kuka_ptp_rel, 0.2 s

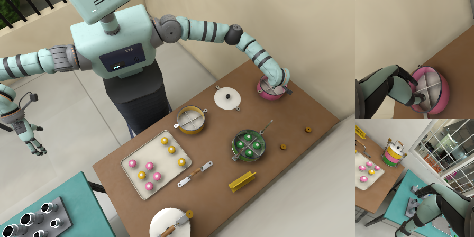R joints -32 92 66 129 117 -90 62, 366 -389 334, 0 0 -100, 100 0 0, 81, tips 13 -10 103, 18 89 104, 3 90 105. L joints 32 77 -22 65 87 -124 152, 397 689 113, -4 1 -100, 51 -86 -3, 14, tips 13 -21 105, 13 -57 105, 5 -37 62. Torso joints 222. Base. Camera 794 34 1020, -41 11 -90, 36 93 -6

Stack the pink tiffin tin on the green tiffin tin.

L: PTP_REL {A1 0.81, A2 -1.57, A3 -0.28, A4 -6.36, A5 0.24, A6 0.17, A7 3.48}
L: GRIP(13.9)
